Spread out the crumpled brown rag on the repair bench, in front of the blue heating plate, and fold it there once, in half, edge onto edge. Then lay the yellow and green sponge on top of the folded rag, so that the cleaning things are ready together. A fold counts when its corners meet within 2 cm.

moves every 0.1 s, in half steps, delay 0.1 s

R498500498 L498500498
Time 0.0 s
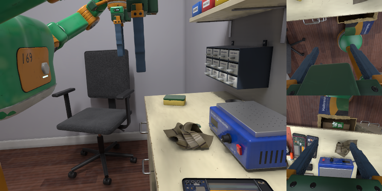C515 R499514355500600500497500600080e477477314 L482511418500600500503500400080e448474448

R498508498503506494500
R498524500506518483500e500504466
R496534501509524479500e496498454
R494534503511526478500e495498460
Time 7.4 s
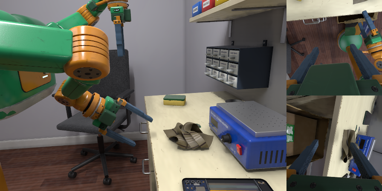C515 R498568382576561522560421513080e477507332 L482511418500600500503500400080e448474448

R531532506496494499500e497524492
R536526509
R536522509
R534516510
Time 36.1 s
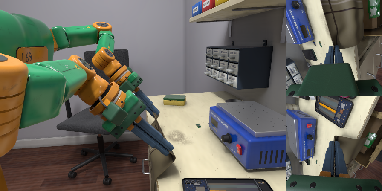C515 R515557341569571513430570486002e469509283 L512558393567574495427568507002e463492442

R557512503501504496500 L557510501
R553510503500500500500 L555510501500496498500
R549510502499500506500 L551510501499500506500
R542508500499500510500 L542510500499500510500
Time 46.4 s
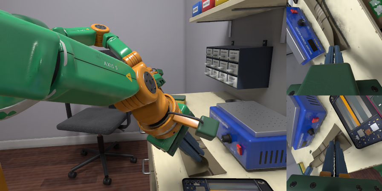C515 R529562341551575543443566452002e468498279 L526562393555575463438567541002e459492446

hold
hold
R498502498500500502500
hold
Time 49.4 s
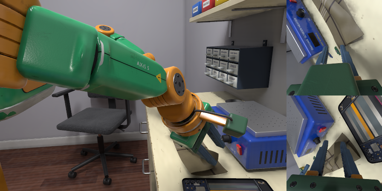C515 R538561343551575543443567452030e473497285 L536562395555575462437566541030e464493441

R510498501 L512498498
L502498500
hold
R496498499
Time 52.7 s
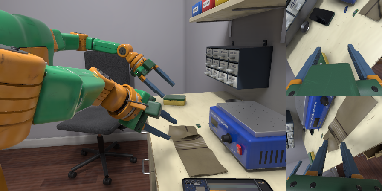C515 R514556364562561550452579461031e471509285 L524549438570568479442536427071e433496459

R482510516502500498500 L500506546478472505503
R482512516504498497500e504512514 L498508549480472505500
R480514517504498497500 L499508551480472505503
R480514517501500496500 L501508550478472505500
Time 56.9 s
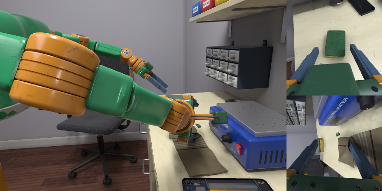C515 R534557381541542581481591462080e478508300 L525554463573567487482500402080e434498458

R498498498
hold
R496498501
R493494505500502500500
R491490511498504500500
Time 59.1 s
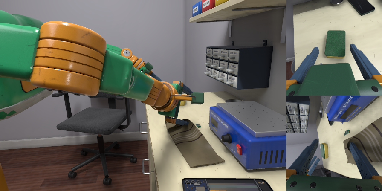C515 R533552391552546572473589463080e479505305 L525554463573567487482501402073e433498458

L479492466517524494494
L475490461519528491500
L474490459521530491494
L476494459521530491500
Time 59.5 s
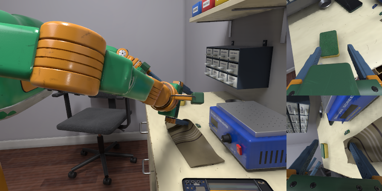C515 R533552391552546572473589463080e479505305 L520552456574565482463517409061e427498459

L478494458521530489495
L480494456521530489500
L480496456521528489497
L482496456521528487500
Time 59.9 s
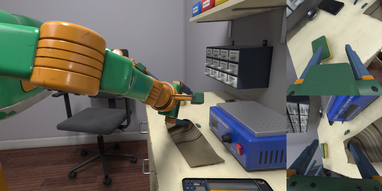C515 R533552391552546572473589463080e479505305 L516552447575562476447535423053e422498459

L484498454521528487497
L484500456521528487500
L484502456521528487497
L484502454521528487500e494506497
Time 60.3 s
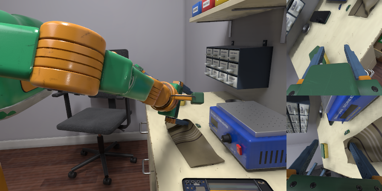C515 R533552391552546572473589463080e479505306 L513552438575559470437552443047e420498459

L486502453520528485497e496508497
L486504453520528485500
L486506453520526485500
L488506451520526483500
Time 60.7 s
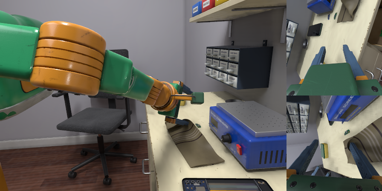C515 R533552391552546572473589463080e479505305 L510554429575556464434567466044e419499459

L489506449520528483496
L491508447520528483500
L492508451518524486500
L494504467511514491500
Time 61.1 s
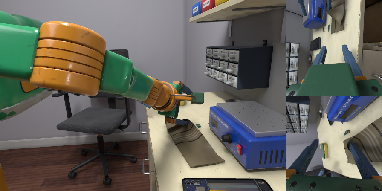C515 R533552391552546572473589463080e479505306 L509556418574552457439578490040e422499459

hold
hold
Le508496501
hold
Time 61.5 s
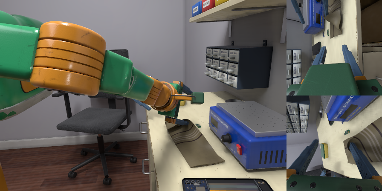C515 R533552391552546572473589463080e479505306 L508556417574551456440580492040e423499459

hold
L497500496502500500500
Le504500499
Le504500499
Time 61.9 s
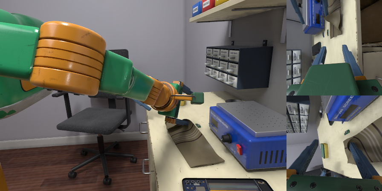C515 R533552391552546572473589463080e479505306 L508556417574552456440580493040e423498459

Le504500499
Le504500499
Le504500499
Le504500499
Le504500499
Le504500499
Le504500499
Le504500499
Le504500499
L498500488504504497503e506502499
L497506464511514491500
L499510444518522484493e530514498
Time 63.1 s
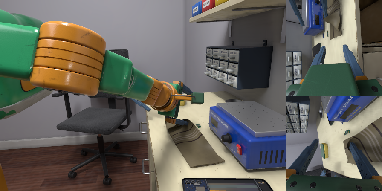C515 R533552390552546572473589463080e480505305 L508557414573551454442581498043e424500459

L502512435520522481500
L505516433518518482500
Re499496506 L509520432518514482500e541534487
L512516436516512480500e544524482
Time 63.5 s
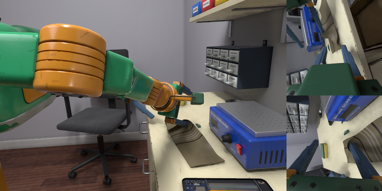C515 R533552391552546572473589463080e480505305 L510559402569551448451585519036e430506459

R496500499500500500500 L515520431511516476500e546534478
L514524440508514481503e537544477
L507512473e517520490
L499502496502502498495e502504500
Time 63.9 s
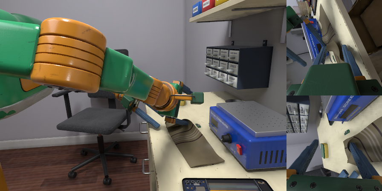C515 R533552391552546572473589463080e480504306 L513563392570546445464589528039e437511455

Le500502500
R498498498
hold
hold
hold
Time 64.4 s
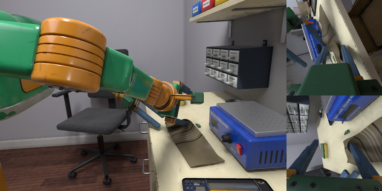C515 R533552391552546572473589463080e480504306 L513563392570546445464589528034e437511455

hold
L503506490500500500493
L506512481502500500491
L510510481
L512504484
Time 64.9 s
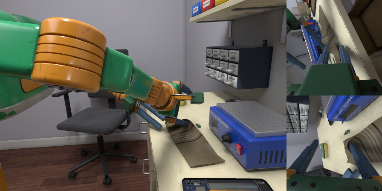C515 R533552391552546572473589463080e480504306 L514564389570546445464589528025e440513454

L512502484
L513500488
L513496492500500500500
L513492494
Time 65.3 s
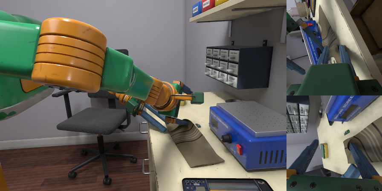C515 R533552391552546572473589463080e480504306 L517565387570546445464589529025e444514452

L508494497
hold
hold
L498498498500500500489
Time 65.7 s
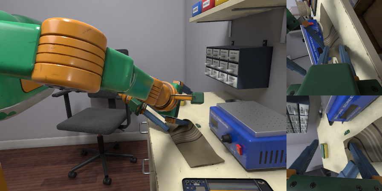C515 R533552391552546572473589463080e480504306 L519564386570546445464589528025e445513452

hold
L500500498
hold
L498500498500500500486
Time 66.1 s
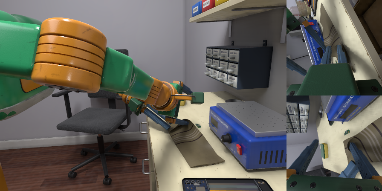C515 R533552391552546572473589463080e480504306 L519564386570546445464589528014e445513452

hold
hold
hold
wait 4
L491494505500500500514
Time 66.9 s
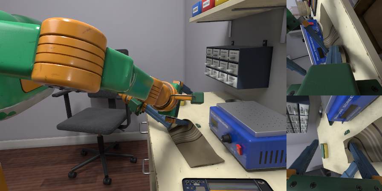C515 R533552391552546572473589463080e480504306 L519564386570546445464589528000e445513452

L481490513500500500515
L476492517
R496496497 L476496517500500498515
R495490495 L480500515
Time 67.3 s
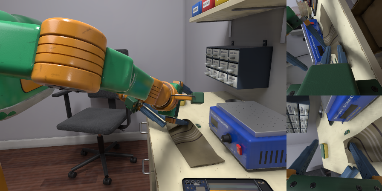C515 R533551390552546572473589463080e480504306 L514562390570546445464589528030e440511455

R493486493 L481504511500500500506
R491486491 L488506500
R491486491 L497506492
R495490495 L499504492
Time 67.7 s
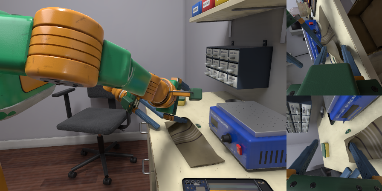C515 R531548389552546572473589463080e480502303 L512563391570546445464589528036e438512455

hold
R496498501
hold
hold
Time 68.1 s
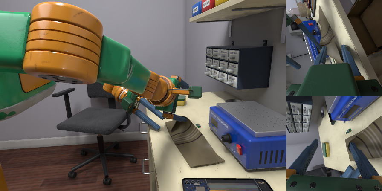C515 R531548389552546572473589463080e480501303 L512564390570546445464589528036e438512455

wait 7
R506502503502502500500
R513504508
R515506510500502500500
R515506510500504500500
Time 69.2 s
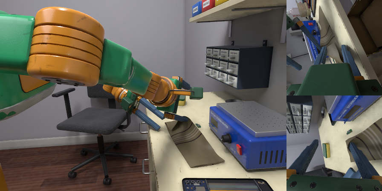C515 R534549391553546572473589464080e480502307 L512564390570546445464589528036e438512455

R515510508500504500500
R513512506498504500500
R511512507498506500500
R511512507500506500500
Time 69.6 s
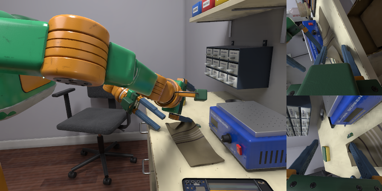C515 R537551393554546570471589463080e480504312 L512564390570546445464589528036e438512455

R511512505500504500500
R508512503500504500500
hold
R500502498
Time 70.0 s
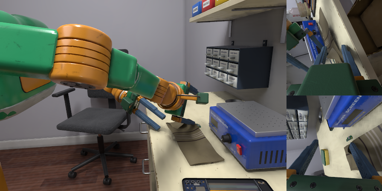C515 R540554395556547568470588464080e480506315 L512564390570546445464589528036e438512455

hold
hold
R491490495498498500500
R487484492498496500500
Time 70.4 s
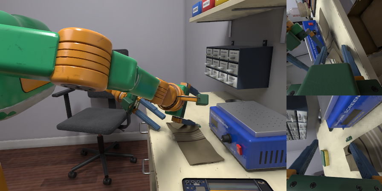C515 R539554394556547568470588464080e480505314 L512564390570546445464589528036e438512455

R483484490500494500500
R481488490500492500500
R479492493502492498500
R481494494504494497500
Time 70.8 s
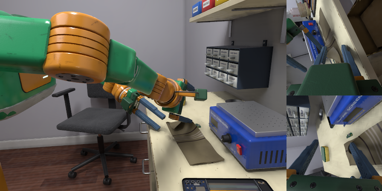C515 R536551393553547571472588462080e480503310 L512564390570546445464589528036e438512455

hold
hold
R496500499
hold
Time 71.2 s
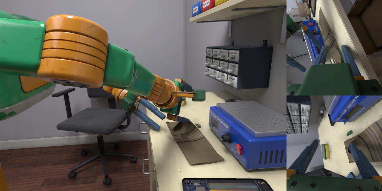C515 R534551392552546572473589463080e480503308 L512564390570546445464589528036e438512455

hold
hold
hold
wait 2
R495506493500496500489
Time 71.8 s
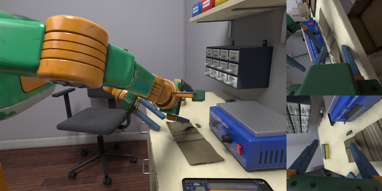C515 R534551392552546572473589463080e480503308 L512564390570546445464589528036e438512455

R492514487502494498479
R492516485502492498500
R492516487502492500490
R494518487502492500500
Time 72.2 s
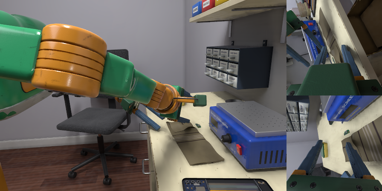C515 R533553390549545575476589462050e479507305 L512564390570546445464589528036e438512455

R494520489502492500492
R497518490502492498500
R497516490500492498493
R497516490500494500500
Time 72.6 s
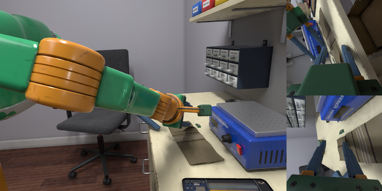C515 R533558388545543578479590462034e478510304 L512564390570546445464589528036e438512455

R497516492502494500494
R497518494502492500500
R499516494500494500500
R499510496500496500500
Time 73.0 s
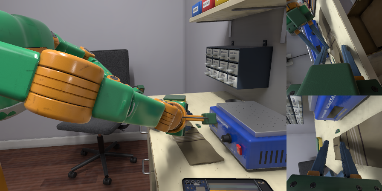C515 R533562387540543581481590462028e477513305 L512564390570546445464589528036e438512455

hold
hold
hold
R502504500494502503503
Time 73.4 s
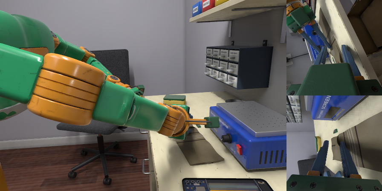C515 R533563387539543582481590462028e477513306 L512564390570546445464589528036e438512455

R508506503489502506500
R509502505490500503495
R505500507
R501500510498502500500
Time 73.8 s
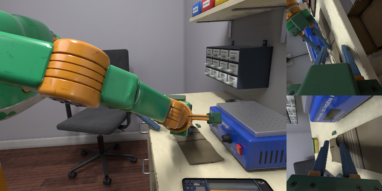C515 R535564388538549579479587456026e479510311 L512564390570546445464589528036e438512455

R499500510
R497500510
R497498510
R498496512
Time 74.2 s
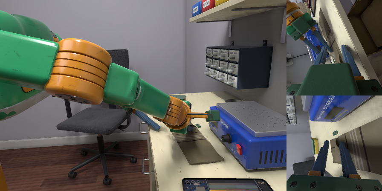C515 R535564391539549578478587456026e479509314 L512564390570546445464589528036e438512455

R498496512
R497498506
hold
hold
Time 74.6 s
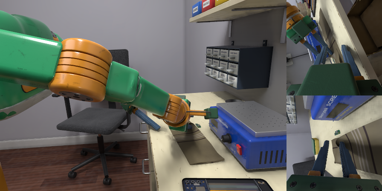C515 R535563393539549578478587456026e479509315 L512564390570546445464589528036e438512455

hold
hold
R496494486500498500500 L504490497503494504490
R496490472 L510480497507488509478
R497490458500502500500 L517482494510482515500
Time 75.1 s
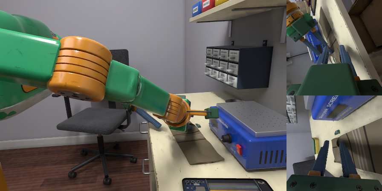C515 R535562390538549578479587456026e479508312 L514561390571549449460587528014e440509455

R496490452500506500500 L525488491511476519494
R498492454498506502500 L531494490513474521500
R499496458498506502500 L535498489511476521500
R500500466498506502500 L537502489511476521500
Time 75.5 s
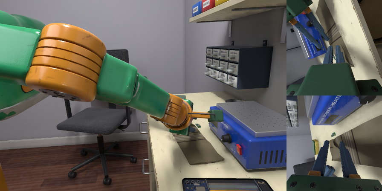C515 R535561380542550576476586456026e479505303 L521560389570564467442577526006e453507449

R498504472496506503500 L537504489509474521494
R499506476496506503500 L535504489507474521500
R499508480496504501500 L533506490507474521500
R498508486498502500500 L529508488505476522500
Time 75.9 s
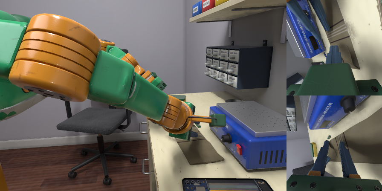C515 R535562375544553573473585455026e478504300 L529562386562577485425564518000e466504438

R497506490 L521510491502478518500
R497506494 L515512494502480514500
R497506496 L511518494502484512500
R498504498 L508520497501488510500
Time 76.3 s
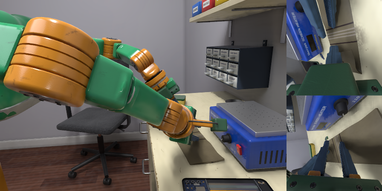C515 R535564374544553573472585455026e478505299 L533565385553585495416553507000e472504428

R498504498500502500500 L504520497501490508500
L502512498501494504500
hold
L498500500
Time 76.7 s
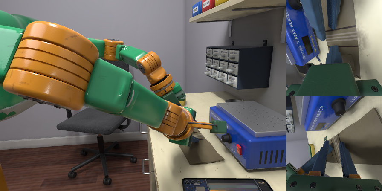C515 R535564373545553572472585455025e478506299 L534568384550587498413550503000e473505425

hold
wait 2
R498502498498500500500 L499500506
L498502514
R498502500 L498502516498498500500
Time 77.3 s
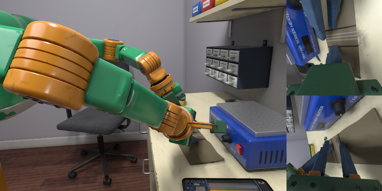C515 R535564373545553572472585455025e478506299 L534568385550587498413550504000e473505426

L498500516
L498500516
L498500516
L498500516
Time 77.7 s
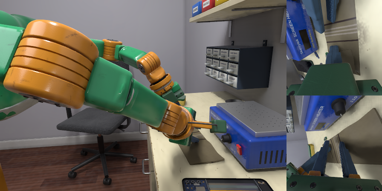C515 R535564373545553572472585455025e478506299 L534568389550587497413550502000e471505429

L498500518
L498500516
L498500516
L496500519
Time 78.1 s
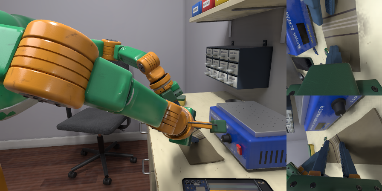C515 R535564373545553572472585455025e478506299 L534568393550587497413550502000e470505431

L496500519
L496500517
L496500515
L497500510
